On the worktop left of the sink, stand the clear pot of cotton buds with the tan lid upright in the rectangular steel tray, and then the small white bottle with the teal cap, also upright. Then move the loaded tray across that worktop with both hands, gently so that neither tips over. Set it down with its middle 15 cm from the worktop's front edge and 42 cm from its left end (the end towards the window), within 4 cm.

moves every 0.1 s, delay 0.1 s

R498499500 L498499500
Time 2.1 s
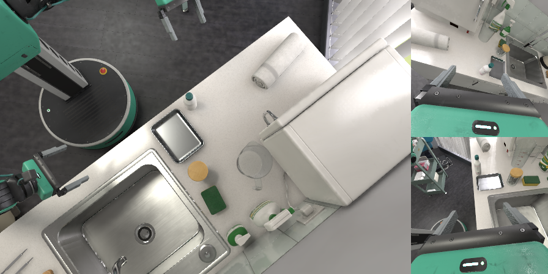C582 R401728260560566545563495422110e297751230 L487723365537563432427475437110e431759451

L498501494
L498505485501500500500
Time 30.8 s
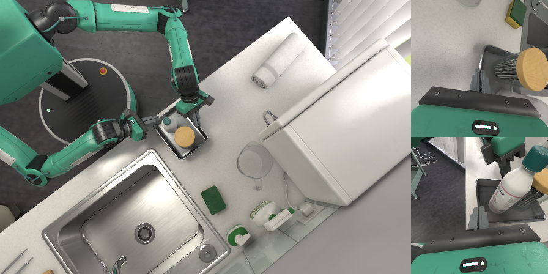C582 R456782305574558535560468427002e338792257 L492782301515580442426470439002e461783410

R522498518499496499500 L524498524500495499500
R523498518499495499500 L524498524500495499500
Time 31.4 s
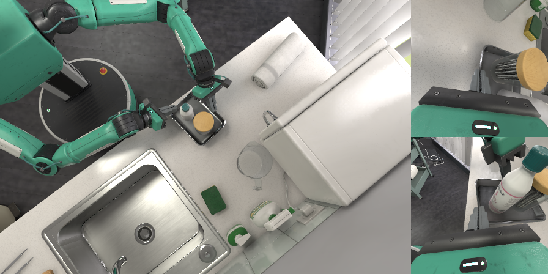C582 R471782316570558542567468433002e350783267 L508782315520580444432470433002e460779421

R522498519499495499500e519473518 L523498524500495499500
R520499517499495499500e517473517 L520498521501495500500
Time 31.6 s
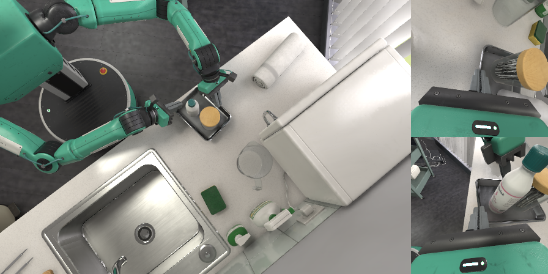C582 R476782320568558544569468435002e354777270 L513782321522580445435470430002e459777424

R516501515499496500500e514466511 L517500517501496500500
R510506510499497500500e509469505 L510505511500497500500
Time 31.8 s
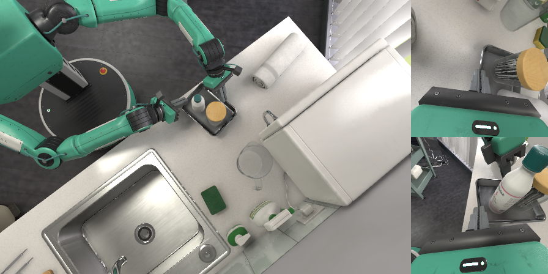C582 R481782323567558546571468437002e357772273 L518782325524580446437471428002e459776426

R504510506e506478503 L505509506
R500512503e503490503 L501511502
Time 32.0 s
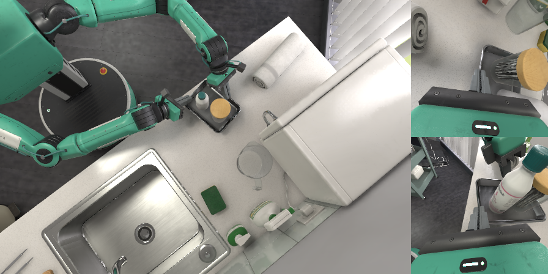C582 R484783325567557548572468438002e359765273 L521783328525580446438471427002e458776428

R499511502 L499510500
R498509501 L498509500
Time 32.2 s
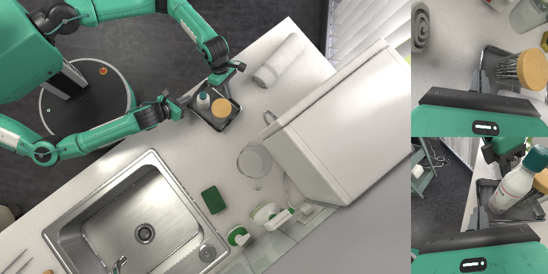C582 R485786326567557548572468438002e359763273 L522786329526580446438471427002e458776429

R497507501 L498506500
R497503501 L498502500
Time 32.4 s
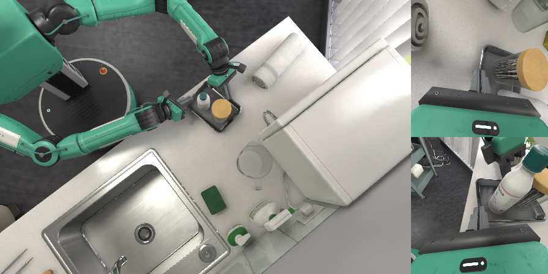C582 R485788326567557547572468438002e359764273 L522788329526580446438471427002e457777430

hold
R498502501
